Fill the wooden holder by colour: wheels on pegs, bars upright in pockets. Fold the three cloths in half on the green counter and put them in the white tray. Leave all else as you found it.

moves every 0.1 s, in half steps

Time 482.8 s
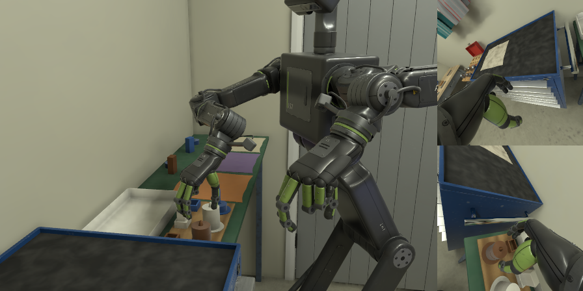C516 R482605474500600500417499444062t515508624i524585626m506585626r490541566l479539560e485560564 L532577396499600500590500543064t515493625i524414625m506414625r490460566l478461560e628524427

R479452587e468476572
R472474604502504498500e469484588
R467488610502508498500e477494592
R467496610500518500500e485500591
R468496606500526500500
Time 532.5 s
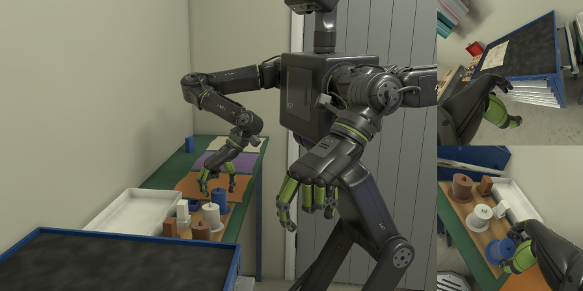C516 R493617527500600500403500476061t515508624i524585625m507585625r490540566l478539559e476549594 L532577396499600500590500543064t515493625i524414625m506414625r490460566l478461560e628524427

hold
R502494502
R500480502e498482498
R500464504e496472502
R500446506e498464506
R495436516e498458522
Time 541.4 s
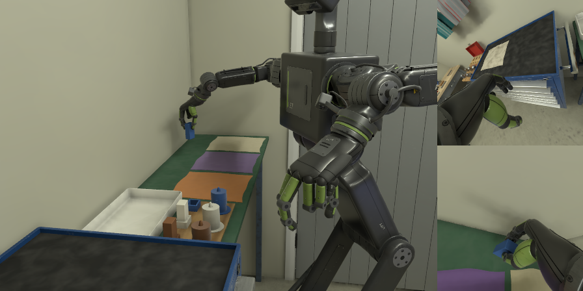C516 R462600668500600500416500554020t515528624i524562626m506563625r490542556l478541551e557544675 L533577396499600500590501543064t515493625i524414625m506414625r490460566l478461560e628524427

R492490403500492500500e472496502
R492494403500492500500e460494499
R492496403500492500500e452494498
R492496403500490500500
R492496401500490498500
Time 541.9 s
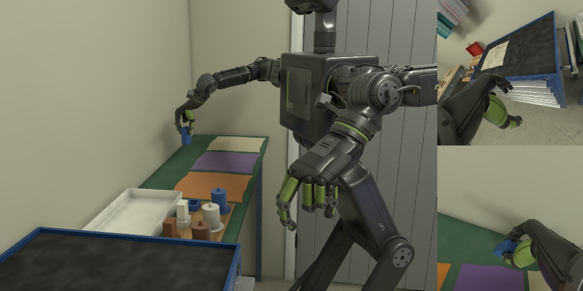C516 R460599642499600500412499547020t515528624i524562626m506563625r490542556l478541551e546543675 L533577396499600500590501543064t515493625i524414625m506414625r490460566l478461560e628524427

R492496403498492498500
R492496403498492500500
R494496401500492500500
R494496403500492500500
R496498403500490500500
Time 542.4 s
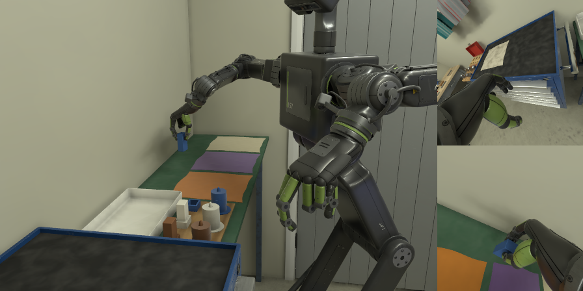C516 R458599616500600500409500541020t515528624i524562626m506563625r490542556l478541551e525539670 L532577396499600500590500543064t515493625i524414625m506414625r490460566l478461560e628524427

R500498404498490500500
R504496402498490500500e414482451
R506496404500492500500e412480443
R508494404500492500500e415482435
R510496404500492500500
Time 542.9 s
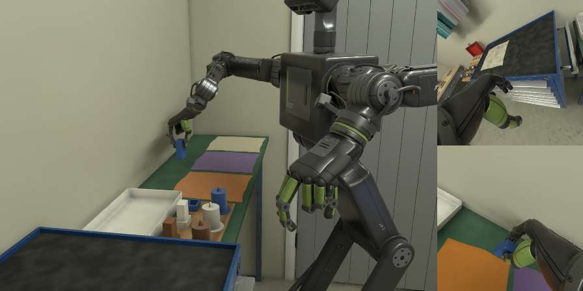C516 R460598589500600500406500533020t515528624i524562626m506563625r490542556l478541551e503535656 L532577396499600500590500543064t515493625i524414625m506414625r490460566l478461560e628524427

R514494403500490500500
R518496405498490500500
R520494405498492500500e437492415
R521494407500492500500e443490409
R523494408500492500500e449494406
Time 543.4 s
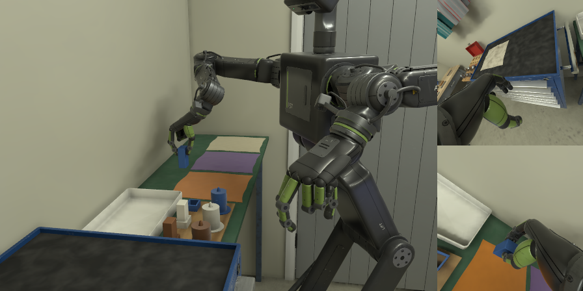C516 R464597563500600500403500525020t515528624i524562626m506563625r490542556l478541551e485533634 L532577396500600500590500543064t515493625i524414625m506414625r490460566l478461560e628524427

R527496408500492500500e457500404
R527498408500492500500e464502399
R525500410498494500500t501518495r500501500e472506401
R525508412498496500500e478510402
R525524418e486524403
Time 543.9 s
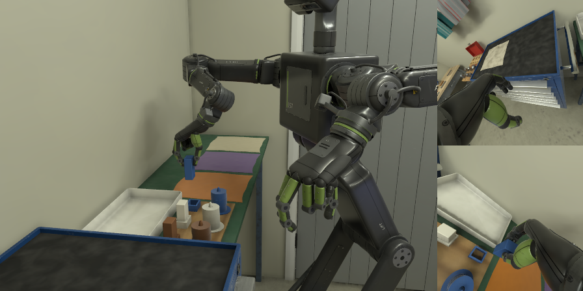C516 R471599538500600500402500520020t515528624i524562626m506563625r490543556l478541551e476534607 L532577396499600500590500543064t515493625i524414625m506414625r490460566l478461560e628524427

R519538437e492530423
R511552467e498534454 Le500498500
R505552490e500532480
R502542500e501526490
R502524502
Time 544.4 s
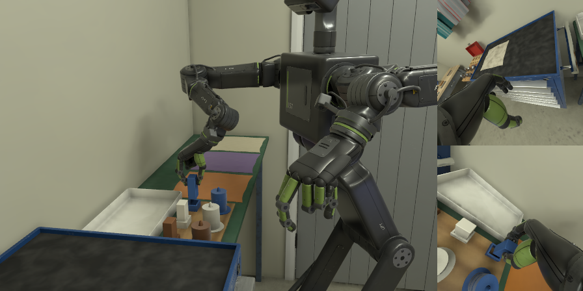C516 R473611531500600500402500520020t515528624i524562626m506563625r490543556l478541551e475542596 L532577396499600500590500543064t515493625i524414625m506414625r490460566l478461560e628524427

hold
hold
hold
hold
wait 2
R502496506
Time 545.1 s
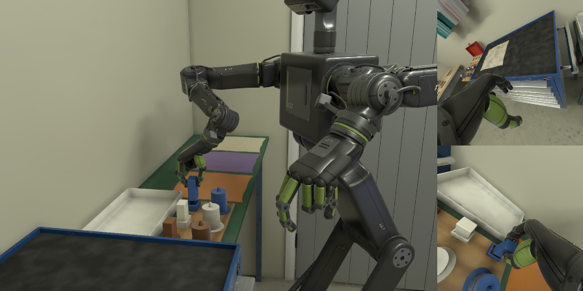C516 R473612531500600500402500520020t515528624i524562626m506563625r490543556l478541551e475543595 L532577396499600500590500543064t515493625i524414625m506414625r490460566l478461560e628524427

hold
hold
R502498502
R500502502500502500500
R500504500500504500500
R500504500500504502500
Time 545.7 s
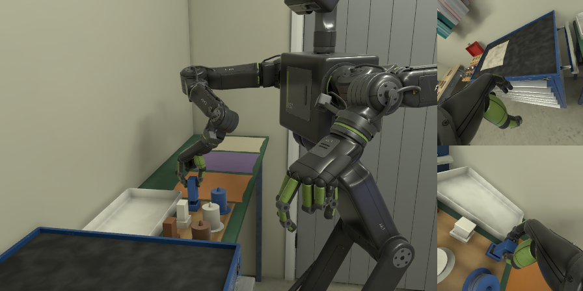C516 R473612531500600500402500521020t515528624i524562626m506563625r490543556l478541551e475543595 L532577396499600500590500543064t515493625i524414625m506414625r490460566l478461560e628524427

R500504500500504502500
R500506502500506500500
R500506502498506500500
hold
R502500504
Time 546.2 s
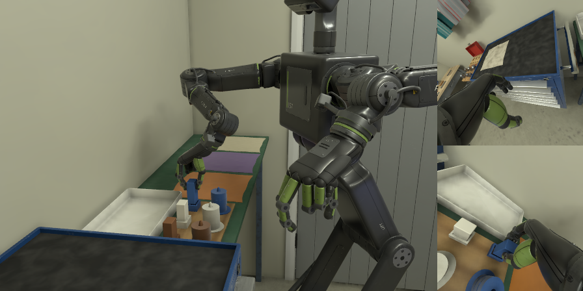C516 R473614530499600500403500525020t515528624i524562626m506563625r490543556l478541551e476545594 L532577396499600500590500543064t515493625i524414625m506414625r490460566l478461560e628524427

hold
hold
hold
R500500502
R500502500500498500500
hold
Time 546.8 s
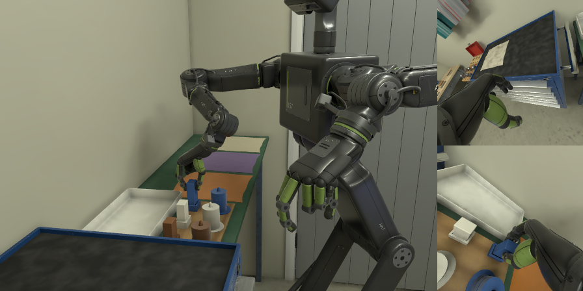C516 R473615530499600500403500525020t515528624i524562626m506563625r490543556l478541551e476545594 L532577396499600500590500543064t515493625i524414625m506414625r490460566l478461560e628524427

R502500502
R502502502
R502506502
R502508502
R502508502
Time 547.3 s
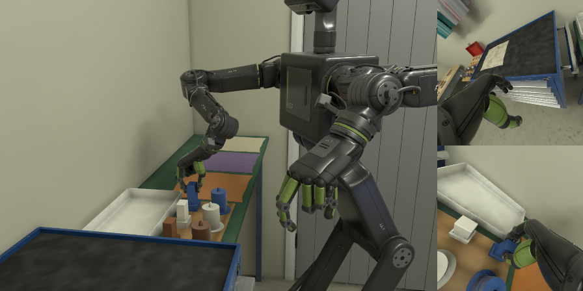C516 R473617530499600500403499525020t515528624i524562626m506563625r490543556l478541551e476546594 L532577396499600500590500543064t515493625i524414625m506414625r490460566l478461560e628524427

R502508502
R502508502
R502508502
R500508502
R500506502
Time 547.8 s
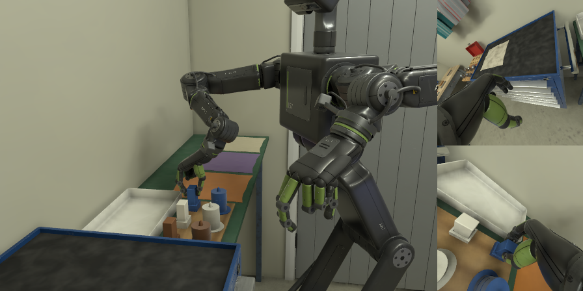C516 R473619530499600500403500524020t515528624i524562626m506563625r490543556l478541551e476548594 L532577396499600500590500543064t515493625i524414625m506414625r490460566l478461560e628524427

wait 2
Rt501511497i499493498m500495498
Rt500502500i500499500m500499500
Rt500498500i500502500m500502500
Rt500497500i500504500m500504500
Rt500493500i500510500m500509500r500499501l500499501
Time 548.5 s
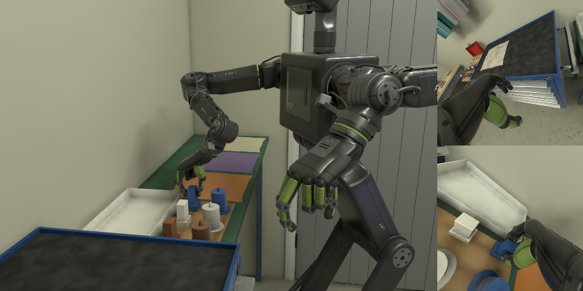C516 R472620530499600500403500524026t514524625i524565626m506566625r490543556l478541551e476548594 L532577396499600500590500543064t515493625i524414625m506414625r490460566l478461560e628524427

Rt501492500i500510500m500509500r500497503l501497503
Rt501497500i500507500m500506500r500498506l500498505
Rr500500505
Rr500500503l500500503
Rt500501500r500500502l500501503
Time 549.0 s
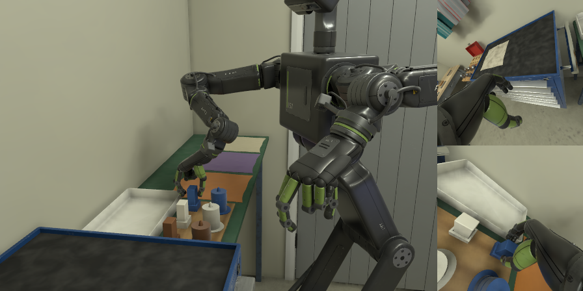C516 R472620530499600500403500524038t515520625i524573626m506573626r490541562l478539556e476548594 L532577396499600500590500543064t515493625i524414625m506414625r490460566l478461560e628524427

Ri500499500r500500502
Rr500500502l501500502
Rr500500502
Rr500500502l501500501
Rr500500502l500500501
R502488504
R502464504e498476498
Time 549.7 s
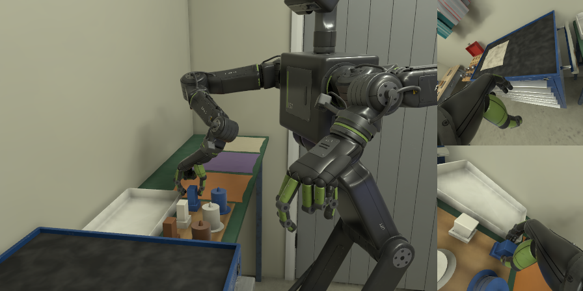C516 R473618531499600500403500525037t515520625i524572626m506573626r490540566l478539559e476548594 L532577396499600500590500543064t515493625i524414625m506414625r490460566l478461560e628524427

R502444502e498462500
R502436502
R502436502
R502436502
R500446502
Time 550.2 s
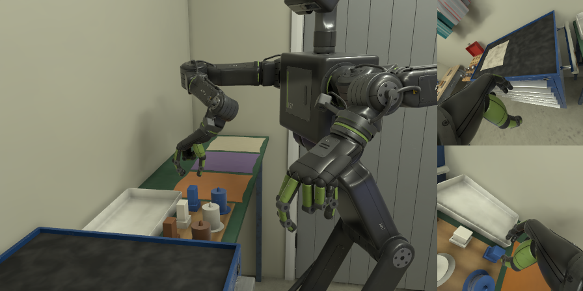C516 R473602530499600499403499525037t515520625i524572626m506573626r490540566l478539559e475538596 L532577396499600500590500543064t515493625i524414625m506414625r490460566l478461560e628524427

R502470502
hold
hold
hold
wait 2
B497499494
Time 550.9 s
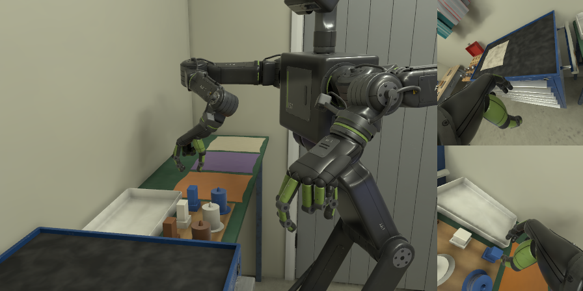C516 R473599530500600500403500525037t515520625i524572626m506573626r490540566l478539559e475537596 L532577396499600500591500542064t515493625i524414625m506414625r490460566l478461560e628524427

B490498481
B481497465
R506496506500500502500 B472495451
B466494441
B462494432
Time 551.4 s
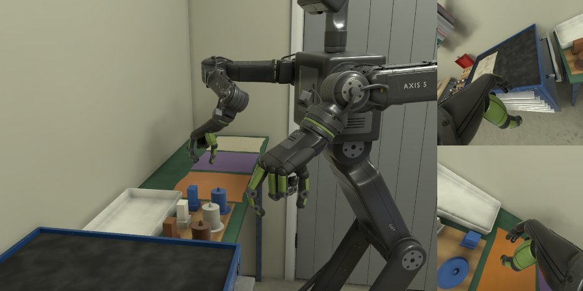C516 R484599553499600500408499540037t515520625i524572626m506573626r490540566l478539559e494537614 L521577411499600500596501527064t515493625i524414625m506414625r490460566l478461560e622524426

B460494429
B461494429
B463494433
B468495441
B474496453
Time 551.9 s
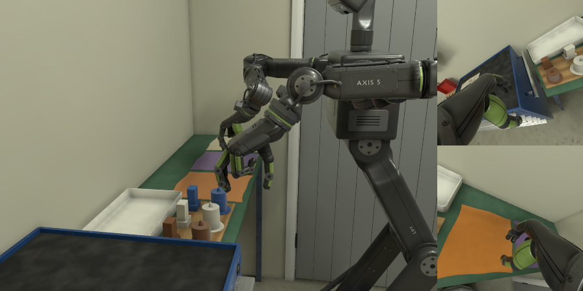C516 R507599583499600500421499561037t515520625i524572626m506573626r490540566l478539559e532537640 L508577436500600500600500503064t515493625i524414625m506414625r490460566l478461560e609524425

B481497465
B489498481
hold
hold
R498500504
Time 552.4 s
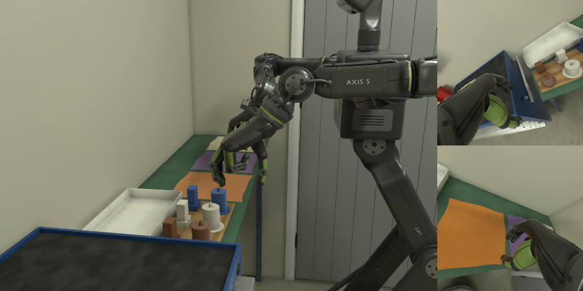C516 R512600587499600500424499565037t515520625i524572626m506573626r490540566l478539559e544537645 L506577440500600500600500498064t515493625i524414625m506414625r490460566l478461560e606524426

hold
hold
hold
hold
hold
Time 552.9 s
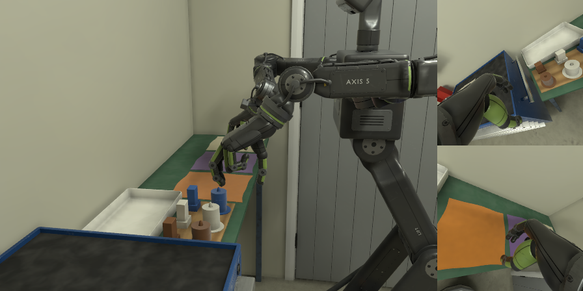C516 R513599588499600500424499565037t515520625i524572626m506573626r490540566l478539559e544537645 L507577441499600500600501498064t515493625i524414625m506414625r490460566l478461560e606524426

hold
R502498504500496500500t500501500m500499500 L503496516500502500500t500495500i500506500m500506500
R505498508500492500500 L505496533500504500500t500489500i500512500m500512500
R507500513500490500500 L506502553500508500500t500489500i500512500m500512500
R507504515500486500500 L505508569500510500500t500490500i500505500m500505500
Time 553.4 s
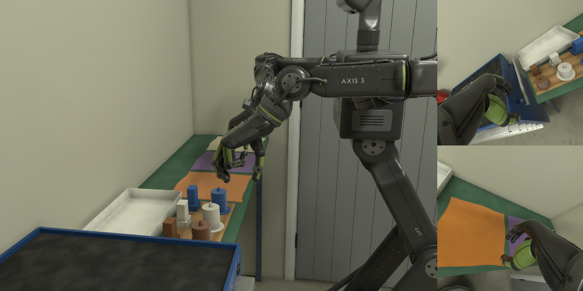C516 R513600589499600500420499560036t515521625i524572626m506572625r490540566l478539559e545536647 L507577449500600501600500494043t515483625i524425626m506425625r490460566l478461560e605524426

R507508515500480500500 L505512585500512500500t500497500i500504500m500504500
R507510519500478500500 L505512595500512500500t500497500
R509512519498478500500 L504514599500514500500m500502500
R509512519498478500500 L506516601500514500500t501493498i500504499m500504499r500500498l500499498
R509512517500478500500 L506514601500514500500t500499500i500500499m501500500r501500500l501500500
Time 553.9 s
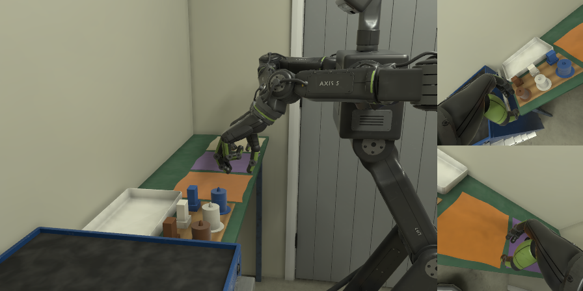C516 R514603594499600500410499543036t515521625i524572626m506572625r490540566l478539559e550537656 L507582474500600500598500482033t515477624i524429625m506429625r490460565l478461559e595527424

R509512517500476500500 L504514599500514500500i500499500m500499500r500500501
R509514517500476500500 L504516599500514500500r500500501
R507516515500478500500e520498524 L504518601500514502500
R505518512500478500500 L502518600500514502500
R505518510500476500500 L502518600500514500500e401554528
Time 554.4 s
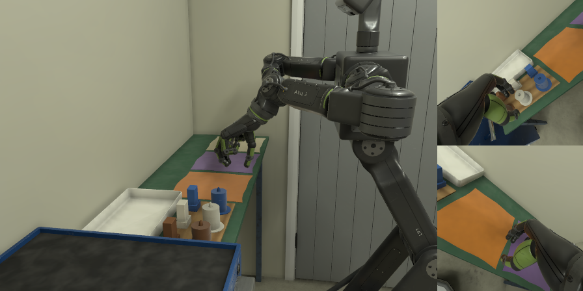C516 R515608597500600501402499522036t515521625i524572626m506572625r490540566l478539559e555537663 L507587501500600500595500469037t515479625i524427625m506427625r490460566l479461560e573539426

R505516508498476500500 L500518600500514500500e401548540
R504518506498478500500 L500520600500516500500
R504522506500478500500 L500524598500514500500
R504520504500478500500 L500524596500514500500
R506520504500478500500 L500528596500514500500
